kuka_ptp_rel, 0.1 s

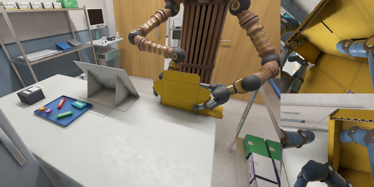R joints 28 68 -98 95 61 -100 24, 647 -107 43, 0 -28 -96, 71 68 -20, 0, tips 0 -45 179, 44 -1 180, 0 -26 113, -45 0 179. L joints 64 43 -88 92 94 -69 -70, 650 112 47, 3 -82 -58, -2 58 -82, 114, tips 0 36 177, 84 6 181, 0 -97 179, -76 2 178. Torso joints 374. Base. Camera 1441 142 549, -76 -40 -52, -45 89 -4

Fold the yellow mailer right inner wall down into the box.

R: PTP_REL {A1 0.24, A2 -0.18, A3 0.24, A4 -0.02, A5 0.30, A6 0.12, A7 -0.12}
R: GRIP(0.2)
R: SET_index({index_x 1.0, index_y 0.4, index_z -1.2})
L: GRIP(129.1)
